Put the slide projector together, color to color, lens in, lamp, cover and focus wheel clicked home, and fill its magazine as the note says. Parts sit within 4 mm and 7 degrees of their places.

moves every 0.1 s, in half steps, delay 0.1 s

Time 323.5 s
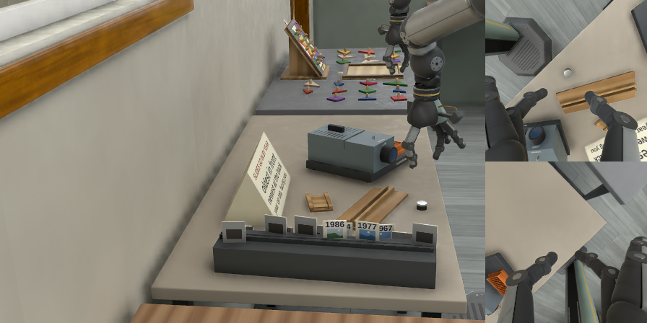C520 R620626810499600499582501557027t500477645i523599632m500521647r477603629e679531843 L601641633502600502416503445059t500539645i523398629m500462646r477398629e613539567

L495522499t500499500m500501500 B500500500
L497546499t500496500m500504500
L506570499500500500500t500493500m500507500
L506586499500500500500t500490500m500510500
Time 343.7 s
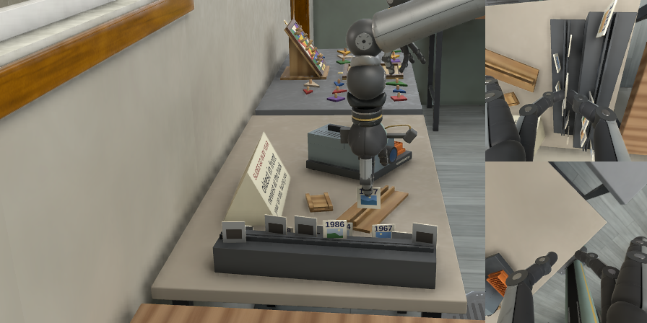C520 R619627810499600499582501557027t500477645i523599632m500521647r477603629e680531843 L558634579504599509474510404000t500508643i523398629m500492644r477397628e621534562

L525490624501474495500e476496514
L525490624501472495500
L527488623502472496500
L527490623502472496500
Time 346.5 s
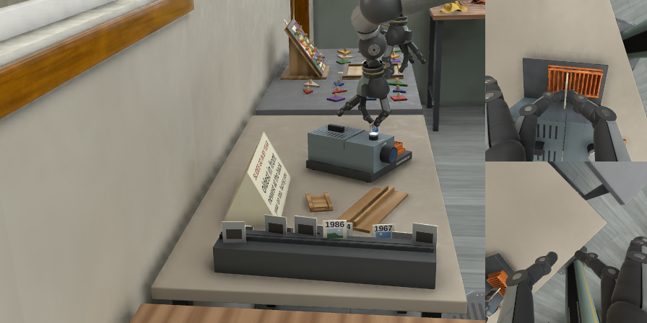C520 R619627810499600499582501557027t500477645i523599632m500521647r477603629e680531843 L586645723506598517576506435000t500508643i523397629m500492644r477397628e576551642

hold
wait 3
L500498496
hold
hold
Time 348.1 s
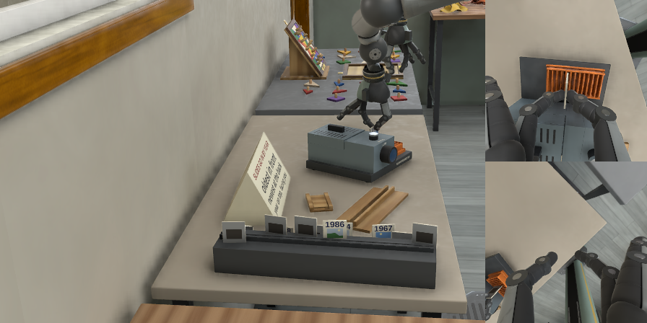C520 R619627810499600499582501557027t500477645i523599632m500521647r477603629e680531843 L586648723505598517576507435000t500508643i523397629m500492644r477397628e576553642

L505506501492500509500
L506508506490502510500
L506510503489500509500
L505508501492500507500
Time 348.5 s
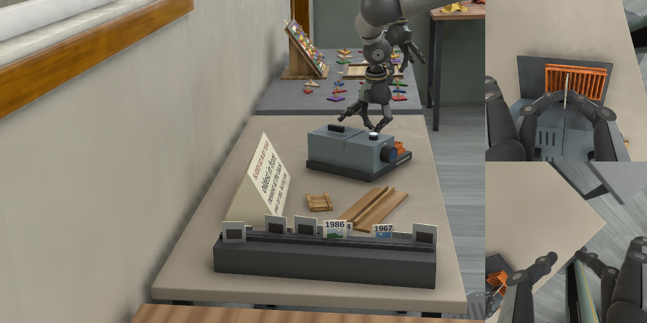C520 R619627810499600499582501557027t500477645i523599632m500521647r477603629e680531843 L586650723501599512575507434000t500508643i523397629m500492644r477397628e577553647

L504508500494500506500
L504510500494500506500
L504510500496500505500
L504510500498500504500
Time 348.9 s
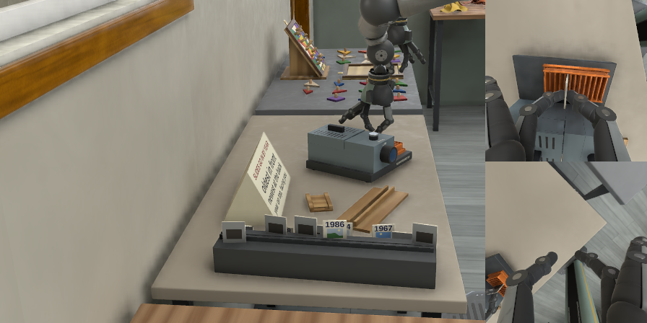C520 R619627810499600499582501557027t500477645i523599632m500521647r477603629e680531843 L587653724496600506575507434000t500508643i523397629m500492644r477397628e578554653

L503508501
L502504499498500501500
hold
hold
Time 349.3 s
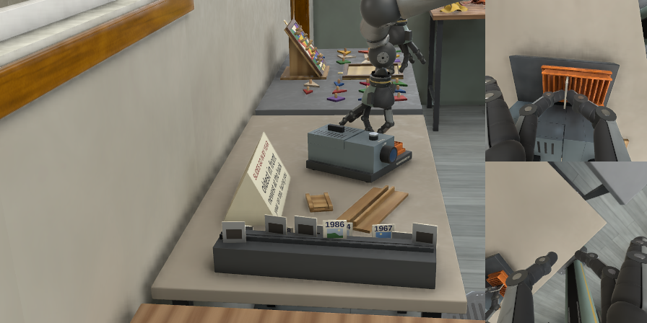C520 R619627810499600499582501557027t500477645i523599632m500521647r477603629e680531843 L587654724494600504575507434000t500508643i523397629m500492644r477397628e578555655

L501498497t500507500i500497497m500496499
Lt500506499
Lt500505498
Lt500505500i500497497m500495501
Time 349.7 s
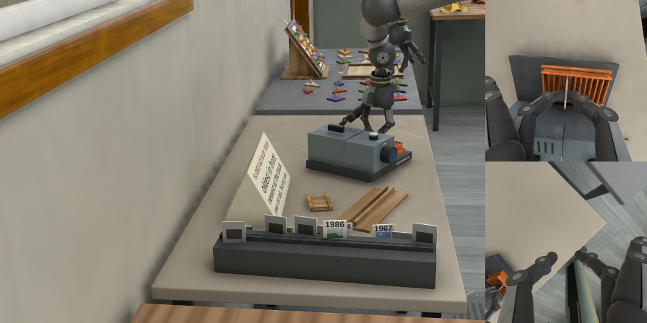C520 R619627810499600499582501557027t500477645i523599632m500521647r477603629e680531843 L587654724494600504575507434004t500511643i523396628m500490644r477397628e578554655

Lt500503502m500498502
Li500498498m500500501
Lt500501502m500501501
Li500501500m500501501
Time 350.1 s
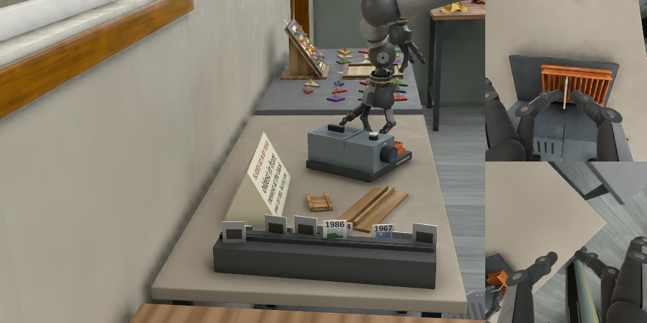C520 R619627810499600499582501557027t500477645i523599632m500521647r477603629e680531843 L587654724494600504575507434011t500516644i523394625m500487645r477397628e578554655

hold
Li500502502m500500501
hold
Li500501501
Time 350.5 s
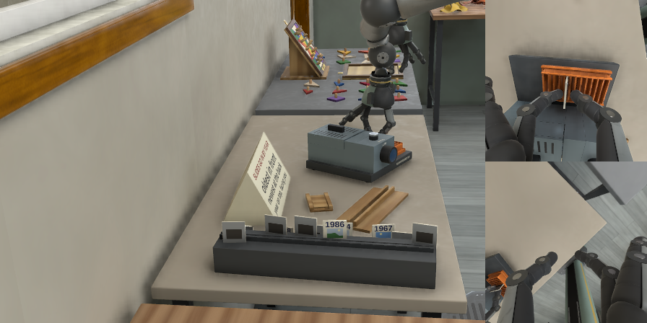C520 R619627810499600499582501557027t500477645i523599632m500521647r477603629e680531843 L587654724494600504575507434011t500516645i523395627m500487646r477397628e578554655

hold
L501492497
L501482497
L501464497e493474500
L501446495500502500500
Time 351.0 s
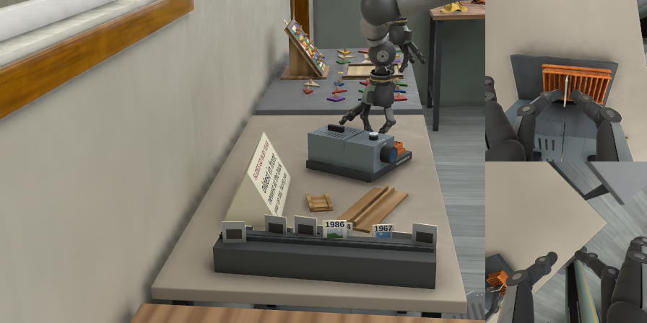C520 R619627810499600499582501557027t500477645i523599632m500521647r477603629e680531843 L587653724494600504574507434011t500516645i523397628m500487646r477397628e578554655

L495432482500508500500e486446483
L486430467500518500500e483428470
L474442446501530497500e484430444
L464460424501542497500
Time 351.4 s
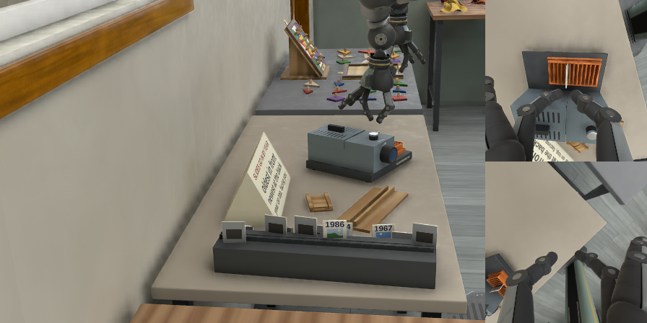C520 R619627810499600499582501557027t500477645i523599632m500521647r477603629e680531843 L585639721494600505570508429011t500516645i523397628m500487646r477397628e575542651

L453478405501554497500
L446492390500564496500
L443500385501568495500
L443502388501568495500
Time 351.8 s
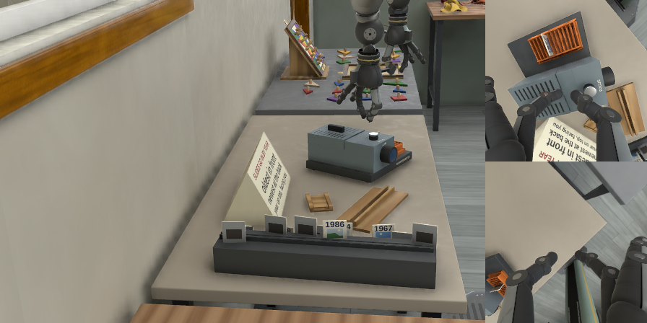C520 R619627810499600499582501557027t500477645i523599632m500521647r477603629e680531843 L576634701500600506537506407011t500516645i523397628m500487646r477397628e574533629

L443502388500566496500
L442502386498566497500
L444502387498568497500
L444500387498568497500
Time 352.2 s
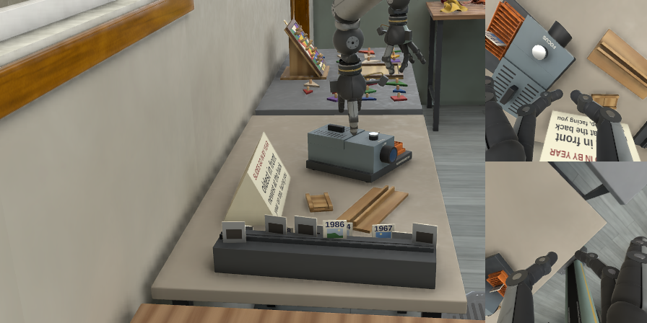C520 R619627810499600499582501557027t500477645i523599632m500521647r477603629e680531843 L563634677507600506488506401011t500516645i523397628m500487646r477397628e578529611

L443500388498568497500
L442502386496568498500e508478482
L444502387496568498500e506484490
L443500388496568498500e505498488
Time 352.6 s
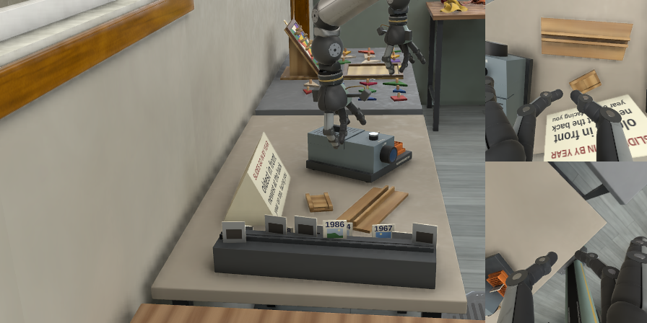C520 R619627810499600499582501557027t500477645i523599632m500521647r477603629e680531843 L550635652512599500441507420011t500516645i523397628m500487646r477397628e582525603

L444500389497566499500e504506491
L447502387496566500500e503512494
L447502387496568500500e503514494
Re497502499 L444502387496568500500e501518497
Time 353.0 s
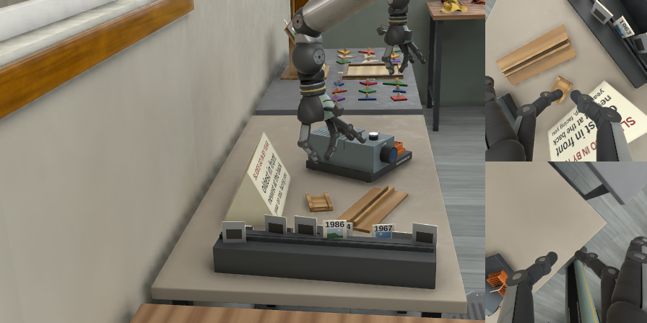C520 R619627810499600499582501557027t500477645i523599632m500521647r477603629e680531843 L538635627511599492409507458011t500516645i523397628m500487646r477397628e583525600

L445500388494568501500e501520497
L448502389494568501500e500524496
L453514398496562500500e498538501
L457526409496554500500e497546511
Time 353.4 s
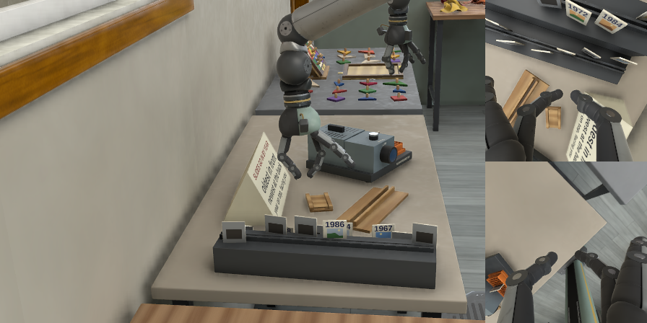C520 R619627810499600499582501557027t500477645i523599632m500521647r477603629e680531843 L525636602506599485401507508011t500516645i523397628m500487646r477397628e584529598

L468540431496542500500e491548521
L478548453497530502500e492552523
L489550476498518501500
L500546491
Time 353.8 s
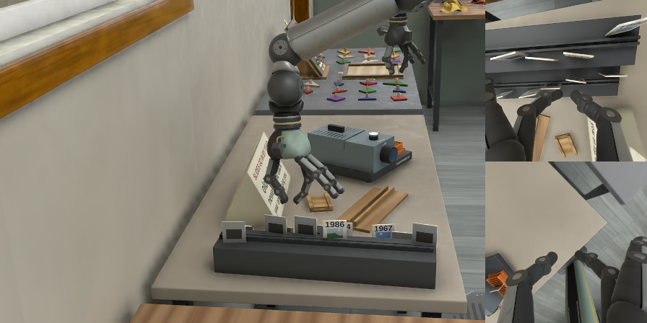C520 R619627810500600499582501557027t500477645i523599632m500521647r477603629e681531843 L517644586500598482408508539011t500516645i523397628m500487646r477397628e583540601

L502532499499502503500
L502516499
L503504501
hold
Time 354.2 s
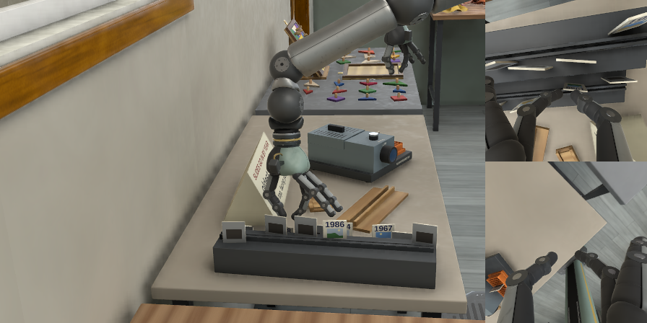C520 R619627810500600499582501557027t500477645i523599632m500521647r477603629e680531843 L516651585499598482410507542011t500516645i523397628m500487646r477397628e582545604

hold
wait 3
L504498500
hold
hold
